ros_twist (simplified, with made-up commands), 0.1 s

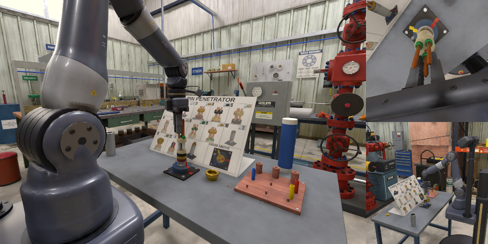R 437 47 175, 0 -1 -100, -49 -87 1, 13. Base. Camera -39 -364 319, 76 62 -18, 63 -78 -1

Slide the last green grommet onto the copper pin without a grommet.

twist: {linear: {x: 0.000, y: 0.001, z: -0.045}, angular: {x: 0.00, y: 0.00, z: 0.00}}
gripper: {position: 0.008}
cmd_vel: {linear: {x: 0.000, y: 0.000}, angular: {z: 0.00}}
